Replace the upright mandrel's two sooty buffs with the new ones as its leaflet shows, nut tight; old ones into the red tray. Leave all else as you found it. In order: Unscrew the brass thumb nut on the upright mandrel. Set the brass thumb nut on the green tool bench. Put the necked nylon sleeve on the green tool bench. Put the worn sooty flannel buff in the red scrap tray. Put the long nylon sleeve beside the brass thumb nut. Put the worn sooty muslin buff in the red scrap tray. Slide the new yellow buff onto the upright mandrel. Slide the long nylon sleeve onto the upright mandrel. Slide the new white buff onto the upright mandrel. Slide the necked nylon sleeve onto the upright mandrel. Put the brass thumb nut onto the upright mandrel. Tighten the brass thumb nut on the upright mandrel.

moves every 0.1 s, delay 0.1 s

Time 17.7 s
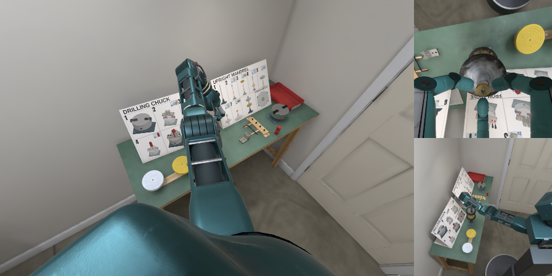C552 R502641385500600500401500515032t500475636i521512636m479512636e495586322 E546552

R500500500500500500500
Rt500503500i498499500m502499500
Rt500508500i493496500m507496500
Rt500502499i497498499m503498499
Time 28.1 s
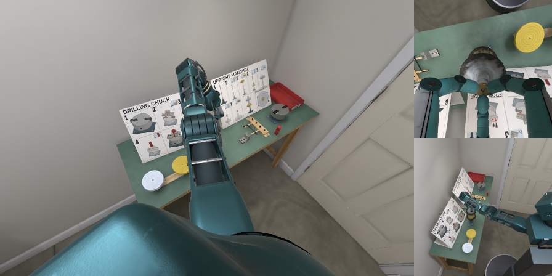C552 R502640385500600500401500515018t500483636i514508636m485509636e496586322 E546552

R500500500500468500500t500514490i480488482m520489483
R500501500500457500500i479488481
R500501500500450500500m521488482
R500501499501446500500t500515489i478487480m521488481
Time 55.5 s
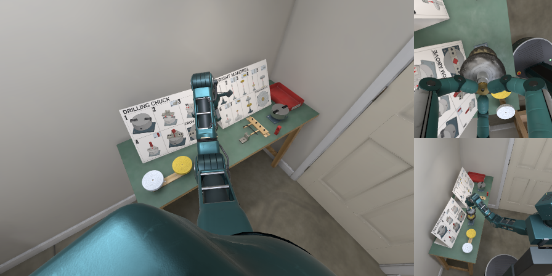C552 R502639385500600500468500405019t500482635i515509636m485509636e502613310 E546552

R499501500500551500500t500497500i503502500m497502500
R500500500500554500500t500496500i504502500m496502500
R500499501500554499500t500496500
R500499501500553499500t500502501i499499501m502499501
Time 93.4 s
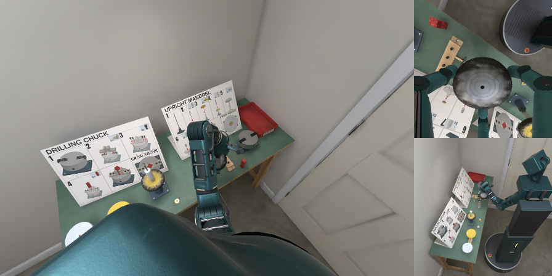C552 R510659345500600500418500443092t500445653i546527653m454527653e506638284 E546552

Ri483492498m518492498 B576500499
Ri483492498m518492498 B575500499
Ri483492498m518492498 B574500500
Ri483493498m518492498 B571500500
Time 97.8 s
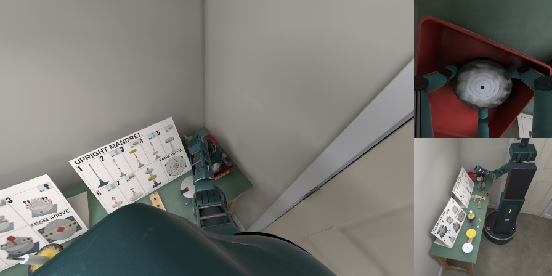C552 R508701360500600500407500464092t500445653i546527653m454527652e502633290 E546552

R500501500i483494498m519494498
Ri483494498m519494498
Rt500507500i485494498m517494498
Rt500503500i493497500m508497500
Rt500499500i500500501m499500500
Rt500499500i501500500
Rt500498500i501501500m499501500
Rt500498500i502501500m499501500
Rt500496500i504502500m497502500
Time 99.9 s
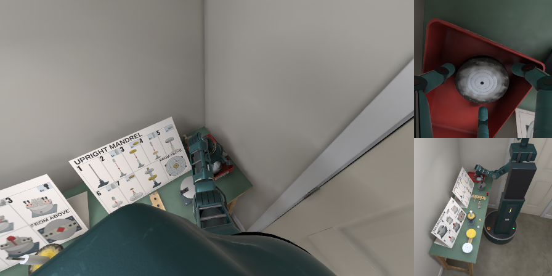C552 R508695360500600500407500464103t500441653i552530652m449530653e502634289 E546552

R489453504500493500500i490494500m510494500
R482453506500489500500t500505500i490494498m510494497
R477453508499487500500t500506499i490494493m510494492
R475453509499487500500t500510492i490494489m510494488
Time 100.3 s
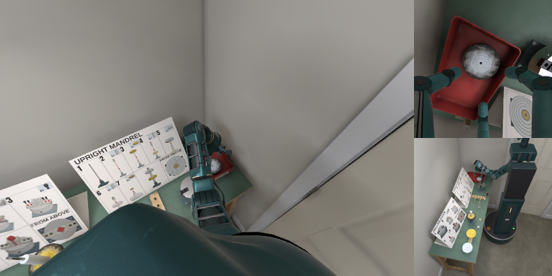C552 R502675362500600501411500454075t500452653i539523651m461522651e499632291 E546552

R474453509500487500500t500512488i489494486m511494487
R474453509500487500500t500512486i496498493m504498493
R474454508500488500500t500504494i497498495m503498496
R474454508500488500500i498499498
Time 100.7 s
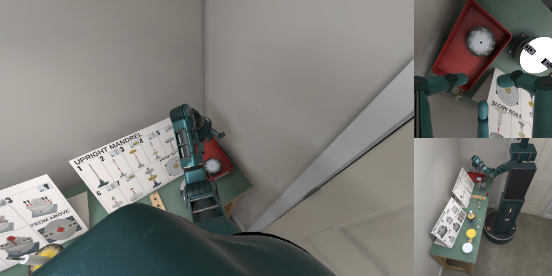C552 R492656366500600500422500438049t500467639i528516638m472516638e493625298 E546552

R474454509500488500500t500499500m502499499
R474454509500488500500t500501498
R474455509499488500500t500504498
R476457508499488500500t500503499i496498498m504498498
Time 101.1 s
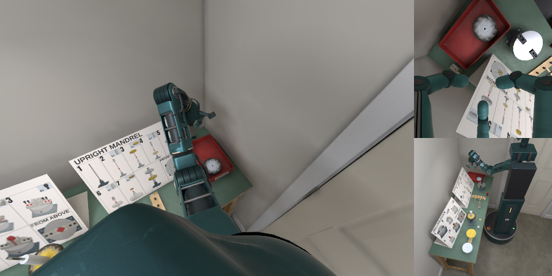C552 R481637369500600500433501425046t500467638i526515636m474515637e486614305 E546552

R480465506500491501500t500501499i499500500m501500500
R486475504500494501500t500500499i498499499m502499499
R493487502500497500500t500501500i501501501m498501501
R498495501t500501500
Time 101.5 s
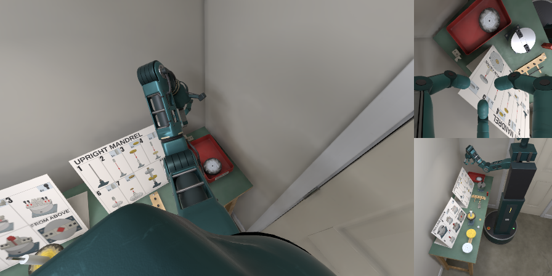C552 R473623372500600500443500418042t500469636i524514636m476514636e482606309 E546552

hold
hold
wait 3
R499501500
hold
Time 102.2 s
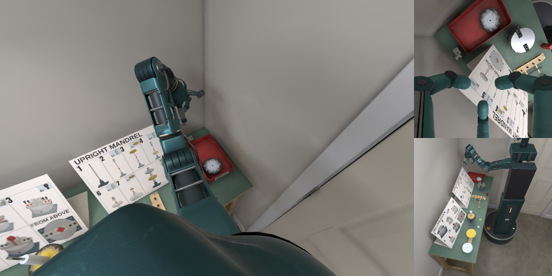C552 R473623372500600500443500418043t500470637i525515636m474515637e482606309 E546552

hold
hold
B499500500
B494500500
B488500500
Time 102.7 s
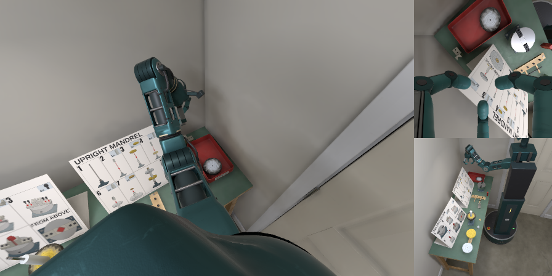C552 R473624372500600500443500418043t500470637i525515636m474515637e481606309 E546552

B481500500
B475500499
B469500499
B463500499
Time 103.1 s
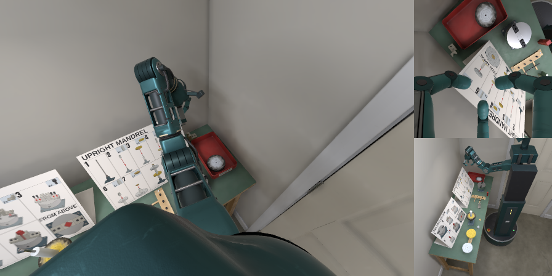C552 R473623372500600500443500418043t500470637i525515636m474515637e482606309 E546552

B457500499
B451500499
B447500499
B442500499
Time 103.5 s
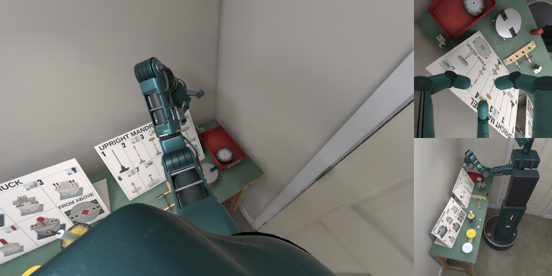C552 R473623372500600500443500418043t500470637i525515636m474515637e482606309 E546552

B438500499
B434500499
B431500498
B428500498
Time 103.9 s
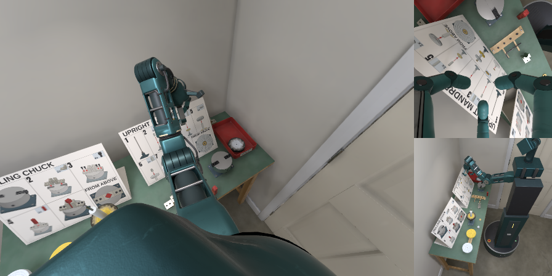C552 R473623372500600500443500418043t500470637i525515636m474515637e482606309 E546552

B426500498
B425500499
B424500499
B423500498
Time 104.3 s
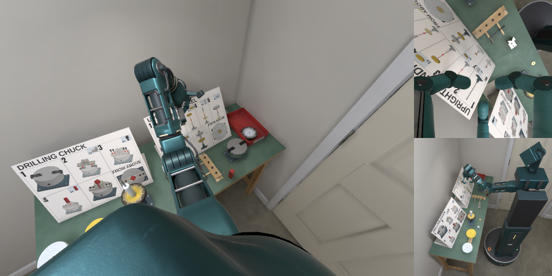C552 R473623372500600500443500418043t500470637i525515636m474515637e482606309 E546552

B423500498
B424500498
B426500499
B427500499
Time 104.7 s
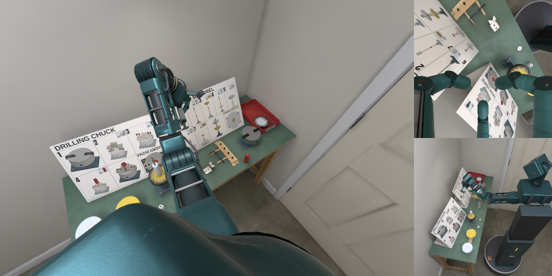C552 R473623372500600500443500418043t500470637i525515636m474515637e482606310 E546552

B429500499
B433500498
B437500498
B440500499
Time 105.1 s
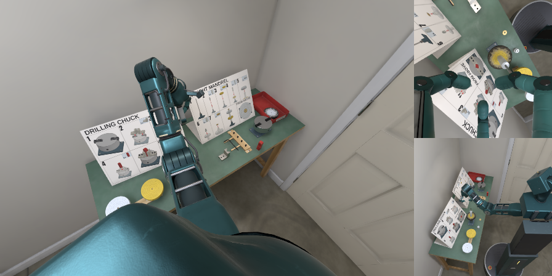C552 R473623372500600500443500418043t500470637i525515636m474515637e485607312 E546552

B444500499
B449500499
B454500499
B460500499
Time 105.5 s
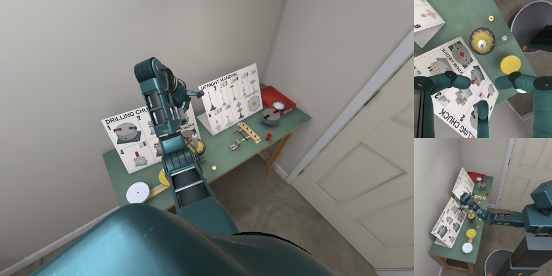C552 R473623372500600500443500418043t500470637i525515636m474515637e482607310 E546552

B466500499
R502500501 B472500500
B478500500
B484500500
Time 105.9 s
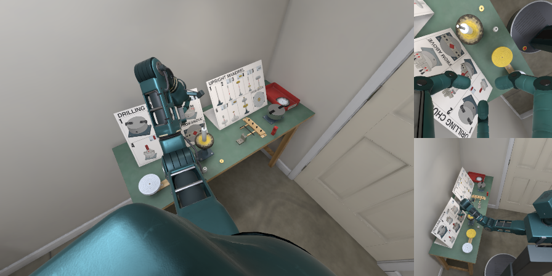C552 R473623372500600500443500418043t500470637i525515636m474515637e482607310 E546552

B491500500
hold
hold
hold
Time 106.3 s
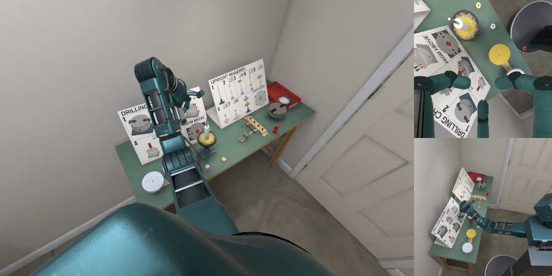C552 R473623372500600500443500418043t500470637i525515636m474515637e482606310 E546552

hold
hold
R508501503500502500500
R518504508500504500500
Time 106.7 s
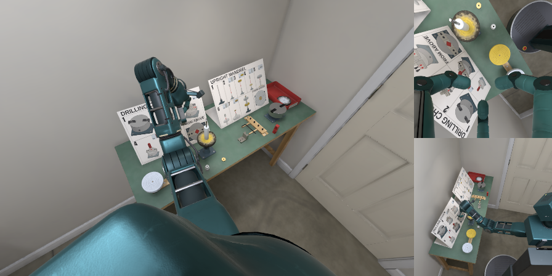C552 R474623373500600500442500418043t500470637i525515636m474515637e483606310 E546552

R530507513500506500500
R537509516500507500500
R540510517500508500500
R537509515501508500500
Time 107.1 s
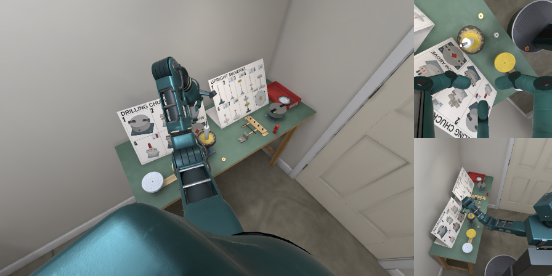C552 R488627378500600499435500424043t500470637i525515636m474515637e490606312 E546552

R529507512501507500500
R521505509
R511502505500502500500
hold
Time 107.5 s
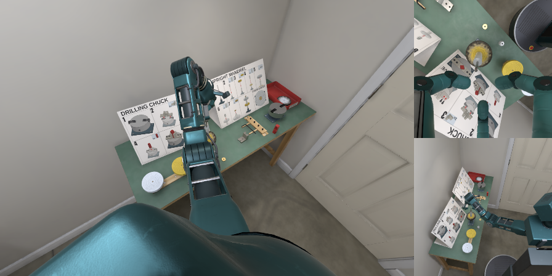C552 R497629382500600500430500429043t500470637i525515636m474515637e495605314 E546552

hold
hold
hold
R506504503500501500500
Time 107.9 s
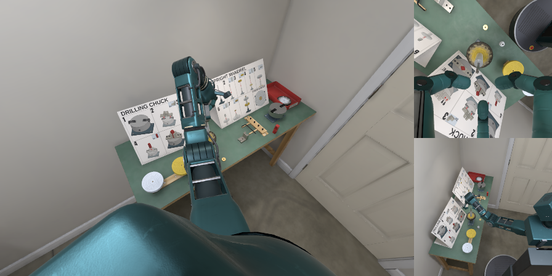C552 R497629382500600500429500429043t500470637i525515636m474515637e496605314 E546552

R511509506500503500500
R510519505
R505529503
R501538500
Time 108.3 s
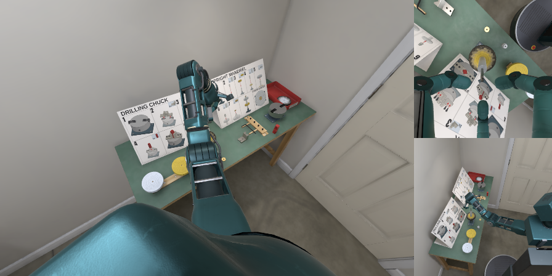C552 R500637384500600500428500431043t500470637i525515636m474515637e497607313 E546552

R499540499
R499540499
R500536500
R501528500
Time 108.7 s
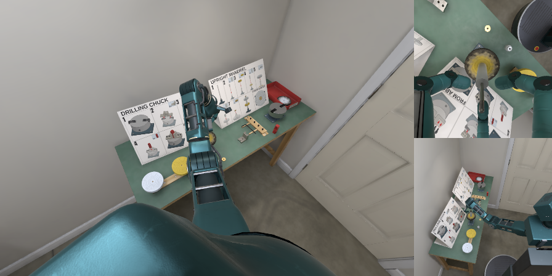C552 R500653384500600500428500431043t500470637i525515636m474515637e498613310 E546552

R501519500
R500510500
hold
hold
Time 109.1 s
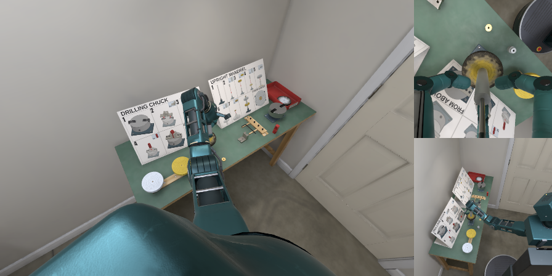C552 R500658384500600500428500431043t500470637i525515636m474515637e498614309 E546552

Rt500504500i498499500m502499500
Rt500509500i493496500m507496500
Rt500512500i490494500m510494500
Rt500510500i490494500m511494500
Rt500500499i499500499m501499499
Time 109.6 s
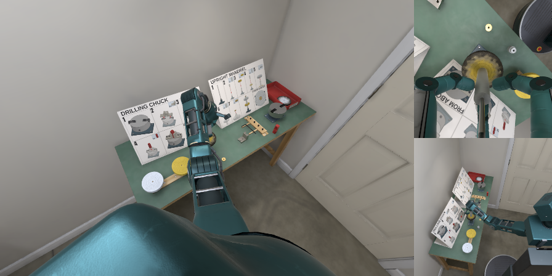C552 R500658384500600500428500431025t500480637i518510637m481511637e498614308 E546552

Rt500498498i499499498m501499498
Rt500501497i496497496m505497495
Rt500507496i490494494m511494493
Rm509495495
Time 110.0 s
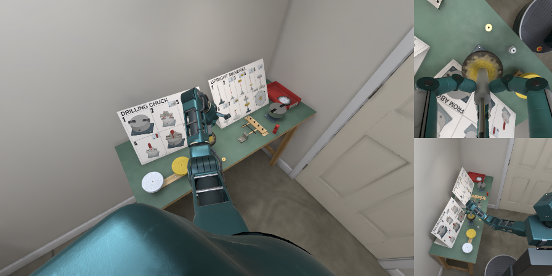C552 R500658384500600500428500431020t500480635i515509634m485509635e498614308 E546552

hold
Rt500505498i493496496m507496496
Rt500503499i495497498m505497498
Ri495497497
Rt500504498
Rm506497497
R500493500
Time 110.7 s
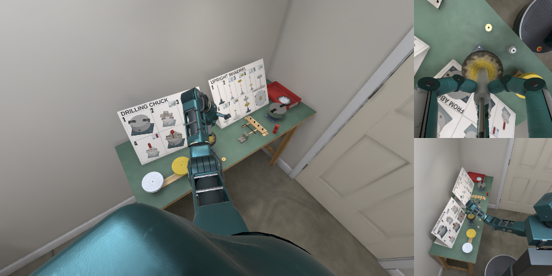C552 R500658384500600500428500431019t500481635i515508635m485509635e498614308 E546552

R500480500
R500466500
R500457500
R500454499
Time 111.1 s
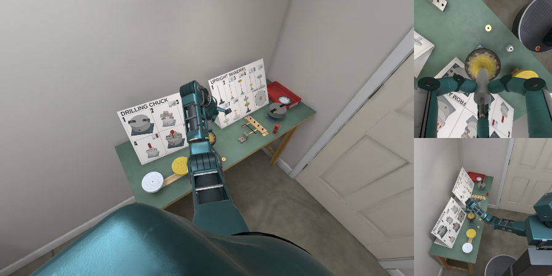C552 R500646384500600500428500431019t500481635i515508635m485509635e498611311 E546552

R500453500
R500454500
R500457500
R502465500
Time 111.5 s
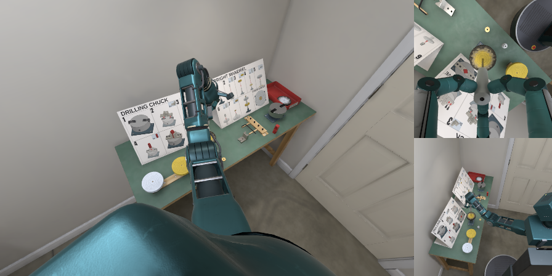C552 R500627384500600500428500431019t500481635i515508635m485509635e497603316 E546552

R504474501
R509488503500501500500
R515502507500502500500
R523519509500504500500
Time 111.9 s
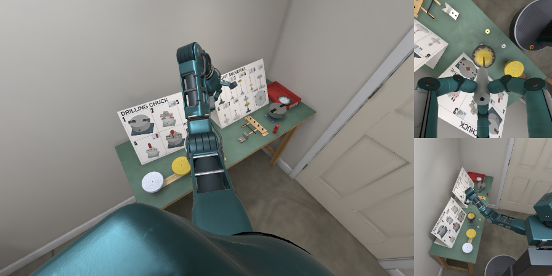C552 R504621386500600500427500432019t500481635i515508635m485509635e499598318 E546552

R530532510500505500500
R531543508500504500500
R528549504501503500500i494496496m507496495
R524553499501503500500t500505497i493496496
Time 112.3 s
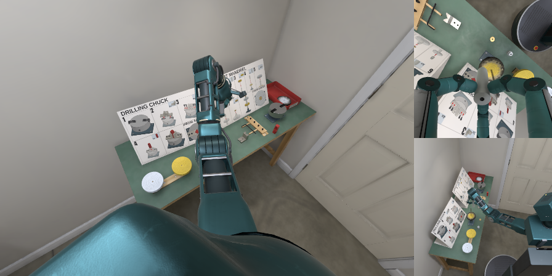C552 R516638389500600500423500436019t500481635i515508635m485509635e505604316 E546552

R521554496t500506496i492495494m508495494
R521553495500502499500
R522552493500503499500i492495495
R525551491501504500500t500506497
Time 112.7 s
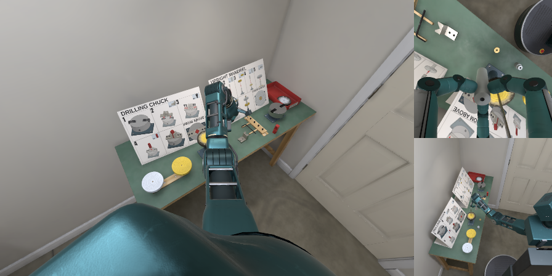C552 R525660387500600499421500439019t500481635i515508635m485509635e510612311 E546552

R527551490501504500500
R523548491501503500500
R515544493
R507537496
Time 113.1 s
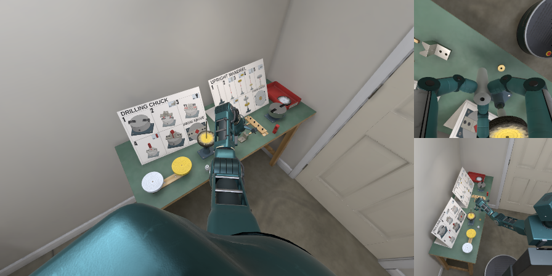C552 R533678384500600500418500442019t500481635i515508635m485509635e514616308 E546552

R503530499
R501522500
R500514500
R500508500t500505498i493496496m507496496
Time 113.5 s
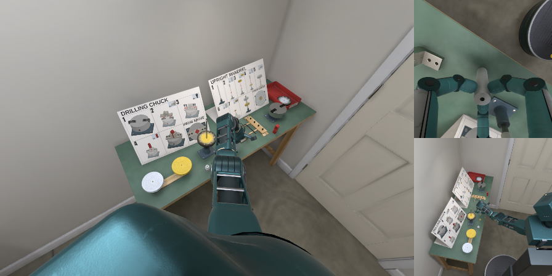C552 R535691383500600500418500442019t500481635i515508635m485509635e515614309 E546552

Rt500503498i495497497m505497497
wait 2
Rt500502499i497498498m503498498
Rt500501500i499500500m501500500
Rt500499500i501500500m499500500
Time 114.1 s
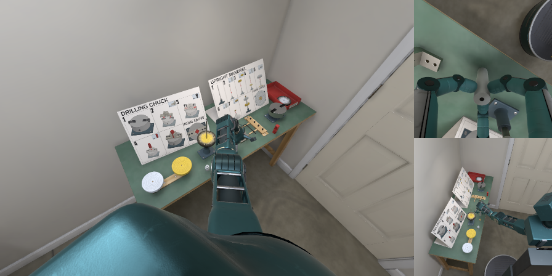C552 R535691383500600501418500442021t500480636i516509635m484509636e515614310 E546552

Rt500498500i501501500m499501500
Rt500498500i502501500m498501500
Rt500497500i503501500m498501500
Rt500493500i508504500m493504500
Ri507504501
Rt500496501m494503501
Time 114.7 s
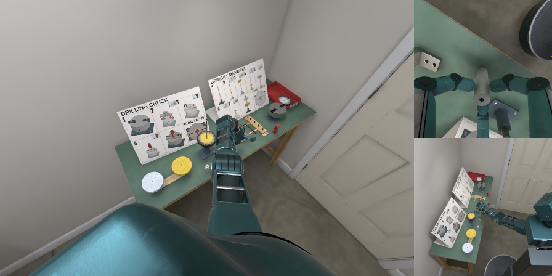C552 R535691383500600500418500442032t500474636i520512635m480512636e515614310 E546552

hold
hold
hold
hold
R500488500
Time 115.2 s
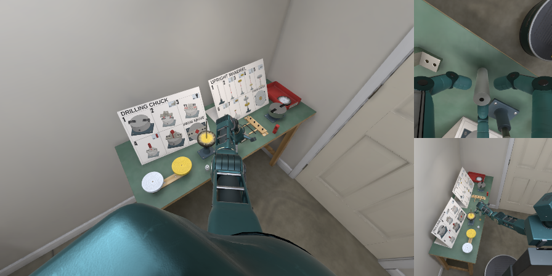C552 R535691383500600501418500442039t500472637i524514636m476514636e515614310 E546552

R500476500t500498500i502501500m498501500
R500473499500501500500t500494503i507504505m493504505
R499476498t500491509i512507512m489506512
R499481497501501500500t500486515i515508515m486508515
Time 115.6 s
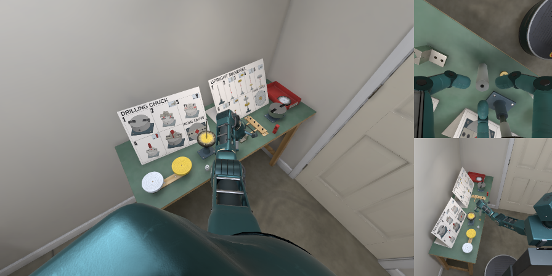C552 R534681383500600501418501443053t500466641i530518642m469518642e515618307 E546552

R498485496t500484511i515509510m485508510
R496488494502500500500t500483506i514508505m486508505
R495488493502500500500t500483501i515508501m485508501
R495489492502500500500t500480500i515509500m485509500
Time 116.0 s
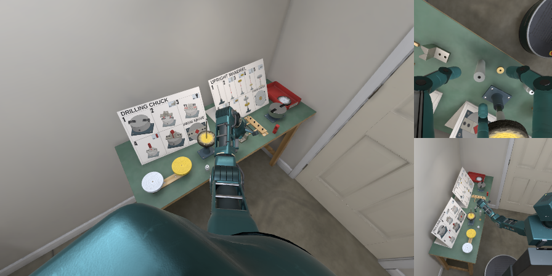C552 R533675381500600504417502444096t500445653i549528653m451528653e514622303 E546552

R495489492502501500500t500483500i514508500m486508500
R494490492502500500500
R493490492502500500500
R492490491
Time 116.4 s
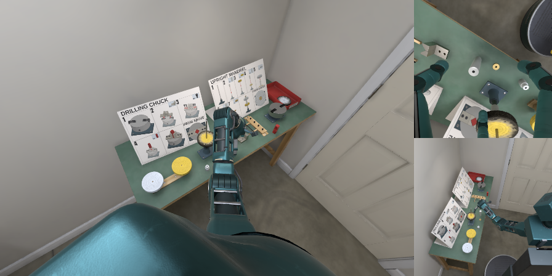C552 R531671377500600507417505444127t500428653i562536653m439535653e512626298 E546552

R492490491502500501500
R491491492m496502499
R490492492502499500500
R490492492502499500500
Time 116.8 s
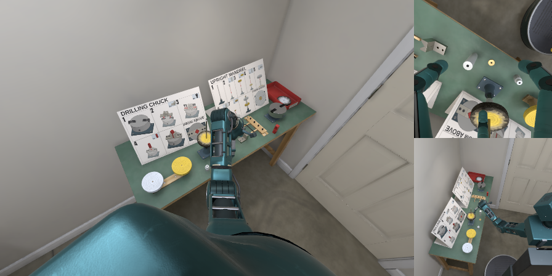C552 R527667374500599510417506444128t500428653i563536653m437536653e511629295 E546552

R490493492502499500500
R489494493502499500500
R488495495502499500500
R487495496502499501500
